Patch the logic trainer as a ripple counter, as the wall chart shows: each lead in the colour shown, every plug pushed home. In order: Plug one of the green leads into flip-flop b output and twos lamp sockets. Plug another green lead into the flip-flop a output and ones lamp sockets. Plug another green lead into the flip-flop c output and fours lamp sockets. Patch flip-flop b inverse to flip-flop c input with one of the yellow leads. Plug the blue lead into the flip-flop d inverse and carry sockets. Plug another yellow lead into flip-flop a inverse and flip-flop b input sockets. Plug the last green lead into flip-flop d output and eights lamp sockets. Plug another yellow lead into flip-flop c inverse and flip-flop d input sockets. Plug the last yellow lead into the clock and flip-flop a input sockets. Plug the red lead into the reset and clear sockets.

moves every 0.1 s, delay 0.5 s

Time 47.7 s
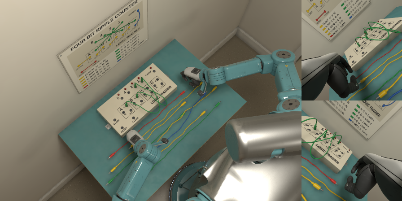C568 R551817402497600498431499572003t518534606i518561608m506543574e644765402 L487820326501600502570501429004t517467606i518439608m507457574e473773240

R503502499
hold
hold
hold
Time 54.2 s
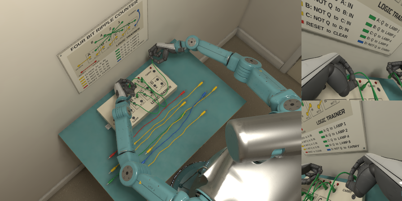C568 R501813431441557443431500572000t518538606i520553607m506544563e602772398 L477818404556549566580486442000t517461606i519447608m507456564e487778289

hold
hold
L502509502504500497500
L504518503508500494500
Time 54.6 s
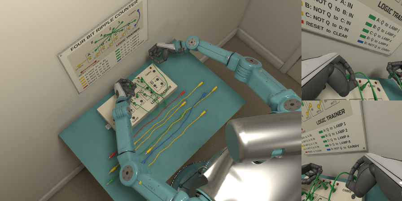C568 R501813431441558443431500572000t518538606i520553607m506544563e602772398 L477818404556549566580486442000t517461606i519447608m507455563e487778289

L502519501507499496500
L500513499503499499500
L500508498
L500507498
L500505499
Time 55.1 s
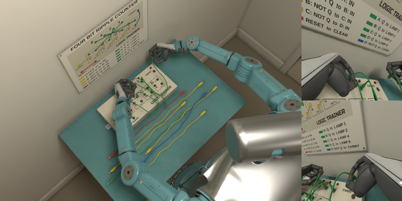C568 R501813431441558443431500572000t518538606i520553607m506544563e602772398 L477820405558545568580486441000t517461606i519447608m507455563e488778290

hold
L499500499
L497499497
L494496495498500503500e486495492
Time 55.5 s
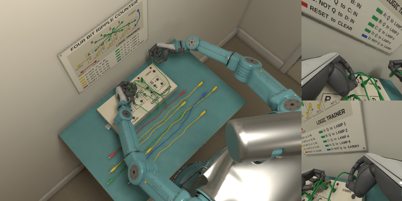C568 R501813431441558443431500572000t518538606i520553607m506544563e602772398 L478825404558540570580486441000t517461606i519447608m507455563e494783292

L493495492496501505500e478490488
L493495491495501506500e478487488
L494497490494501506500e481487490
L495499492495501504500e487490493
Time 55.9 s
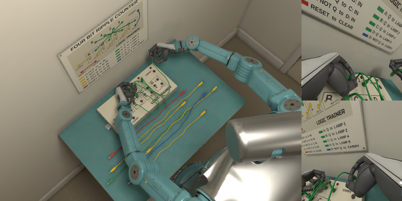C568 R501813431441558443431500572000t518538606i520553607m506544563e602772398 L478826404558541570580486442000t517461606i519447608m507455563e495783292

L496502495496501503500
L498504496494501505500
L499505497491501507500
L499504498492501506500
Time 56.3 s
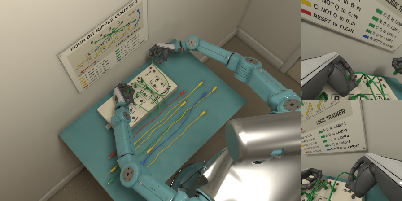C568 R501813431441558443431500572000t518538606i520553607m506544563e603772398 L475824400556549567580489442000t517461606i519447608m507455563e487780288

hold
hold
hold
L500498500
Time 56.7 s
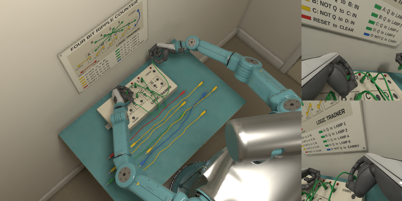C568 R501813431441558443431500572000t518538606i520553607m506544563e603772398 L473826398553559561580489441000t517461606i519447608m507455563e483776286

L500490501501500500500
L501482502502500499500
L503483505505499496500
L504489508507498493500
L506493509508499492500
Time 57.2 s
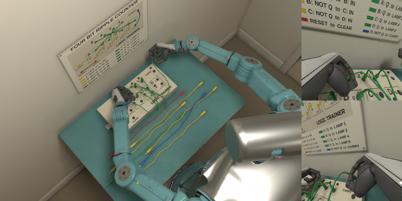C568 R501813431441558443431500572000t518538606i520553607m506544563e603772398 L473827397551564558580489441000t518461606i519447608m507455563e483775287

L506493509509499492500
L506494509509498492500
L506494509508498493500
L504495507506499494500
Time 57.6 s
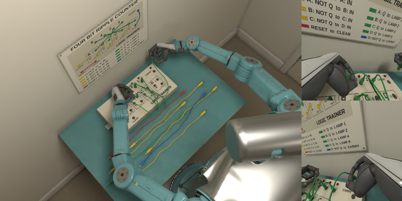C568 R501813431441558443431500572000t518538606i520553607m506544563e603772398 L473821398552560560580489441000t517461606i519447608m507455563e482774285

L503497505505499496500
hold
hold
hold
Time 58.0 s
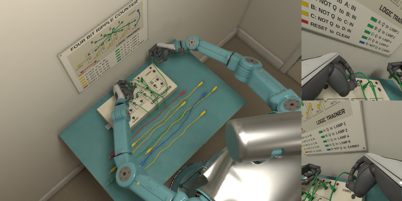C568 R501813431441558443431500572000t518538606i520553607m506544563e603772398 L476817403557546568580487442000t517461606i519447608m507455563e484776287

hold
hold
hold
hold
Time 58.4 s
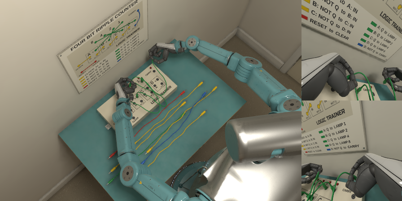C568 R501813431441558443431500572000t518538606i520553607m506544563e603772398 L477816405558537572580487442000t517461606i519447608m507455563e487779288

hold
L500507501501500499500
L500515502501500498500
L501519502501500498500
L501517501501500499500
L501514500501500499500
L500510499
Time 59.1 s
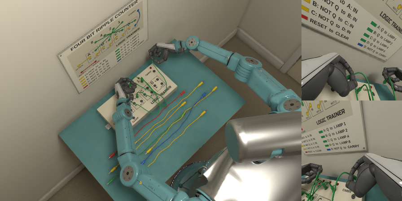C568 R501813431441558443431500572000t518538606i520553607m506544563e603772398 L477816405558537572580487442000t517461606i519447608m507455563e487779288

L500509498
L500507498
hold
hold
